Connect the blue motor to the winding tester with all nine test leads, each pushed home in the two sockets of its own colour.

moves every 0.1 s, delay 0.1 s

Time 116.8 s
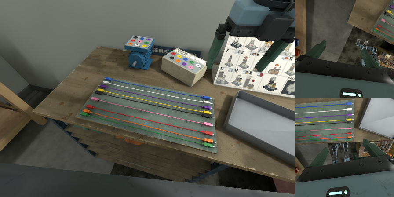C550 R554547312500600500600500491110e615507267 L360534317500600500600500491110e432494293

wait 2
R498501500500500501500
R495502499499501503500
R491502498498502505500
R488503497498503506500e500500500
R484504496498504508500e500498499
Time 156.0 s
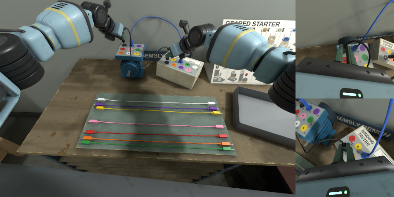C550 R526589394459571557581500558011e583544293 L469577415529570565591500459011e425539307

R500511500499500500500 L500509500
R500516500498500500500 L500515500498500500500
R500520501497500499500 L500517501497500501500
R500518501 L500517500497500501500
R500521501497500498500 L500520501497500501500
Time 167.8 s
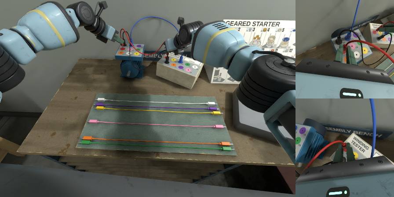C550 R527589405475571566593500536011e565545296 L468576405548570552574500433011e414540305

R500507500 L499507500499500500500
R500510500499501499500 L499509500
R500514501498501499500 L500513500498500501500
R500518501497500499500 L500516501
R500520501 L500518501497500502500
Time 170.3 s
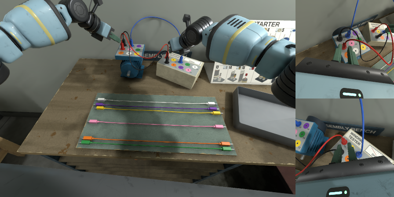C550 R532583396476571566593498536018e582540294 L464572401547571552574501433018e407537303

R518496458495495494500 L489493484498502504500
R517498459492493491500 L487493479496504508500
R517503465490492488500 L489500476495506511500
R516506472490491487500 L493507476494507513500e494488495
R514508476489490487500 L495513475493507515500
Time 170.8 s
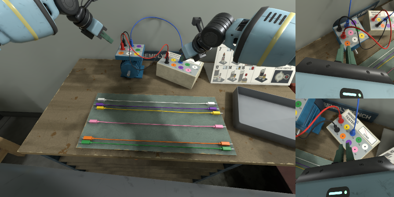C550 R542582375481581555587489547009e601532286 L458569391540580545568506427009e400533299

R514508478489491487500 L496513475493507515500
R513507478490491487500e499490499 L496514475493508515500
R513508478490491487500 L496515475493508515500
R513508479490490487500 L497515475493507515500
R514509479490491487500 L497515475494507515500
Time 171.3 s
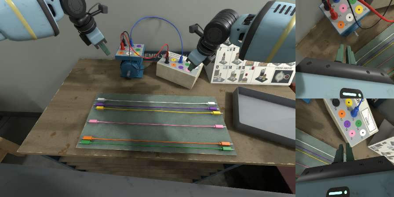C550 R549586363495593536573479565009e602527285 L456576377520593530554515417009e400528298

R514509479490491487500 L497516475493508515500e505494501
R513508479490491487500 L496516475493508515500e507492502
R513509480490491487500 L497516475493508516500
R514510480490491487500 L497517474493507516500
R514510480490491487500 L497516475493507516500
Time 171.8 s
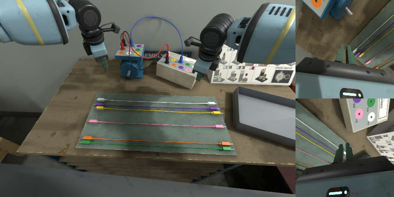C550 R557591351514597519554476580009e601525285 L454585363495598517537517409009e403524299

R513510480490491487500 L497517475493508515500
R512510480490491487500e492495503 L497518475493508515500
R512510480490491487500e493495502 L497518475493508516500
R512512481491491487500 L497519476493507516500
R512514482490491487500 L498520478493507515500
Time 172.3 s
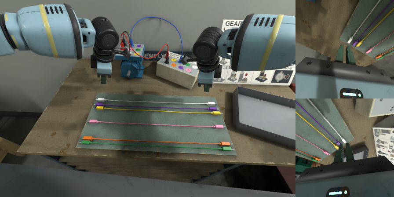C550 R564597340535593506534481592009e599524286 L452594350468594507518514403009e408525301

R511516485490491487500 L499522480493508515500
R508518487491491487500 L499522482494508515500
R506521488491491487500 L499523486494507515500
R505521491491491487500 L500524488494506514500e525511507
R503519494492493489500 L501521492495505511500
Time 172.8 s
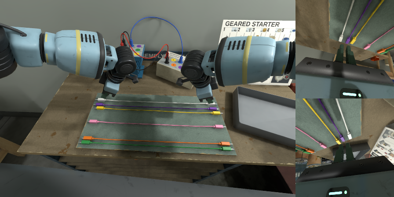C550 R569607333557582498514492599009e593528289 L451607340443582503502505400009e419530305

R501516496494495492500 L501517495496504508500
R500509498497497496500 L500510497498503505500
R500504499
hold
R500501500500500500500
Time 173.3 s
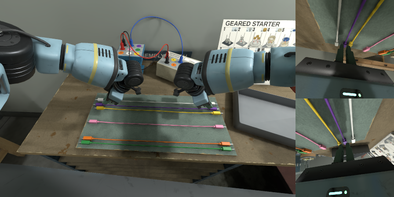C550 R569612331565576497506499600009e587533292 L451612338434575503496500400009e427534307

hold
R500500500
R500501500 L500502500
R500505502 L499506501
R499510503500499500500 L498510501
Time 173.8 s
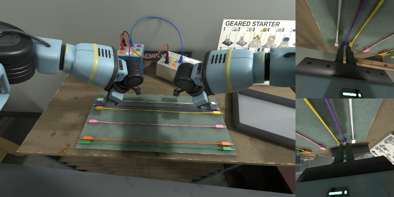C550 R569613331565576497506499600009e587533292 L451613338434576502496500400009e427534307

R499511502 L499511501
R500509500 L500510500
R500506500e497501501 L500507500
R500504500500500500527 L500503500500500500532
L500502500
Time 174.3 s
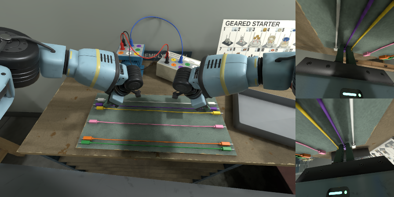C550 R569617332565576497506499600011e585536293 L451618338434575502496500400009e427537307

hold
hold
hold
hold
R500500500500500500483 L500500500500500500478
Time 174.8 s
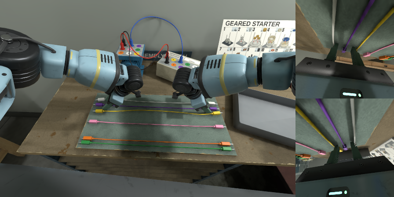C550 R569618332565576497506499600036e585536293 L451618338434575502496500400041e428537308

hold
hold
hold
R502500500500500499500 L497500500
R507500499500500497500 L490500501500500503500
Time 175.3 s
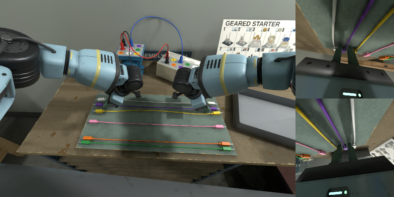C550 R569618332565576497505499600019e585536293 L451618338434575502496500400019e428537307

R510500499500500496500 L485500501500500505500
R510501499499500496500 L486501500500500504500
R508501500499500496500 L489501500501500503500
R504501500500500498500 L493501500
L496501500500500501500
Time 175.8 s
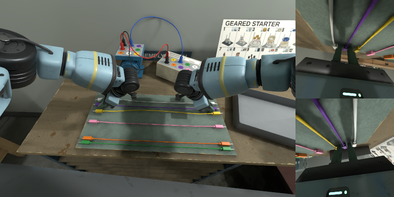C550 R573618331570571497505499600019e585536293 L445618338430571503496500400019e426538307

hold
R499500500500500500481 L499501500500500500481
hold
hold
hold
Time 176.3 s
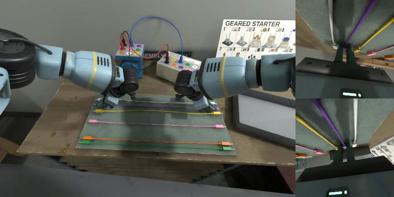C550 R573618331570571497506499600011e585536293 L444618338430571503496501400011e425538307

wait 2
R499492502501501505500 L502493502501498497500
R498484503503503510500 L504484504503495493500e492486498
R497477504505504514500 L506476506506494490500
R496475505505504516500 L507473507507493488500
R495474508505504517500 L508471510508491487500
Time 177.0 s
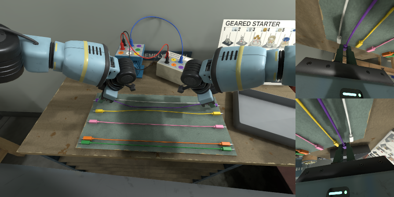C550 R572610333558582498510495599011e592531290 L446610340438578503503507400011e421533306

R494476510505505517500e520484488 L509472513508491487500
R494479512505505516500e517488489 L511474516508491486500
R494481514505504515500 L512475518508491486500
R495484515505504515500 L513477520508491486500
R494487516505504515500 L513479521508491486500
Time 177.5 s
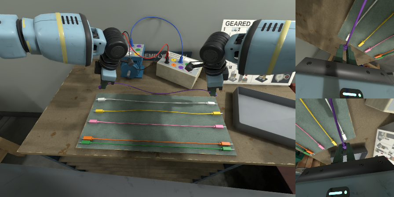C550 R569598339531595503520490597011e603525284 L452596348460591507524518405011e413525303

R493488517505504514500 L513480522509492486500
R493489517505504513500 L514480523509492486500e496493497
R493489518505504514500 L514481524509491486500
R493490518505503514500 L514482524508491486500
R493490518504503514500 L514483524508491486500
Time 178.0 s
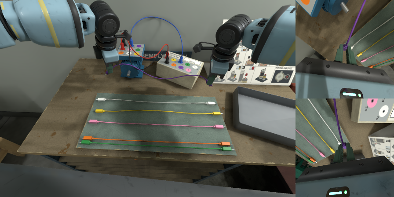C550 R565591349505599511531488594011e608526281 L460585361483597518545524414011e411522302

R492490518504504514500 L514483524509491486500
R492491518505504514500 L515484524509491486500
R492491518505504514500 L515485525508492485500
R492491519505503514500e502505500 L515487526508492485500e502502500
R492492519505503514500e501505500 L515489526509491486500e503501501
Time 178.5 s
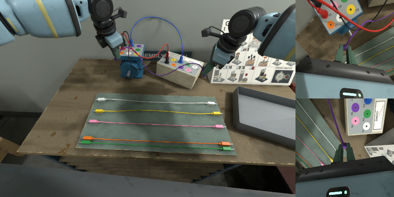C550 R561586359479596520540490591011e610530280 L468576374506595532564521426011e411524302

R492492519505504514500 L516491527509491486500e504505502
R492492519505504514500 L516492527509491486500e505507503
R491493520505504514500 L515495528509491486500e506509504
R490493520505504514500 L516496529509491486500e508510504
R489495520505503514500 L517499530508491486500e512512505
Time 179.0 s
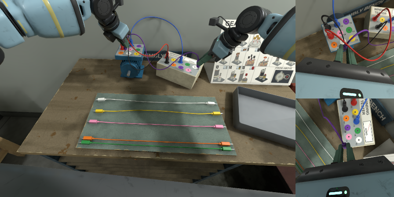C550 R557581370457585530549494587011e610534281 L476572389523584549581512442011e414526303

R487497520505503514500 L517499532508492486500e516512506
R483506520504503512500 L518504535507493488500e525515507
R478513519503503510500 L519505536506494491500
R477515516502502506500 L517507532504497495500
R481512513501501503500 L513507526
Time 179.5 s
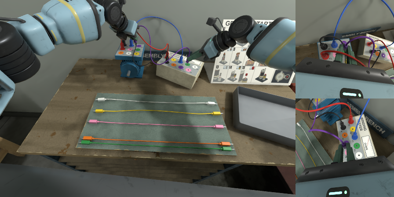C550 R547584380441571538554499584011e604543285 L486573407532572562589500454011e426534307

R489506507 L507504514501499500500
L503502503
hold
hold
hold
